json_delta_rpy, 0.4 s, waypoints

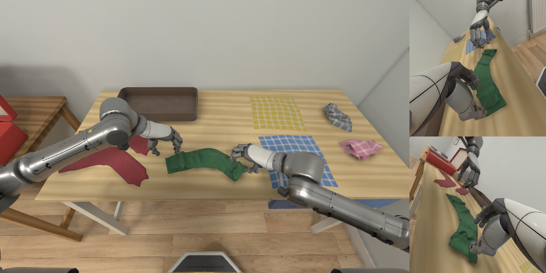R 472 -134 891, 24 31 -92, 56 73 39, 45, tips 14 20 134, 25 81 135, 6 81 135, -12 81 131. L 507 144 927, 0 1 -100, -29 96 1, 52, tips 13 -17 134, 25 -85 136, 7 -85 135, -12 -85 131. Base. Head 0 50. Camera 131 0 1467, 64 0 -77, 0 -100 0

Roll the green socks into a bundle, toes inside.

{"right": {"position": {"x": -2.0, "y": -3.0, "z": -3.8}, "rotation": {"roll": 5.5, "pitch": -4.3, "yaw": -0.6}, "thumb": {"thumb_x": -0.1, "thumb_y": 0.4, "thumb_z": -0.1}, "index": {"index_x": -0.1, "index_y": -0.7, "index_z": 0.0}, "middle": {"middle_x": 0.0, "middle_y": -0.3, "middle_z": 0.0}, "ring": {"ring_x": 0.0, "ring_y": -0.2, "ring_z": 0.0}}, "left": {"position": {"x": 0.2, "y": 0.8, "z": -0.2}, "rotation": {"roll": 0.1, "pitch": -0.1, "yaw": 0.0}, "grip": 0.49, "thumb": {"thumb_x": -0.1, "thumb_y": 0.7, "thumb_z": 0.1}, "index": {"index_x": -0.3, "index_y": 1.3, "index_z": -0.3}, "middle": {"middle_x": -0.3, "middle_y": 0.6, "middle_z": 0.5}, "ring": {"ring_x": -0.1, "ring_y": 0.4, "ring_z": 0.7}}, "base": {"forward": 0.1, "left": 0.1, "turn_left": 0.0}}
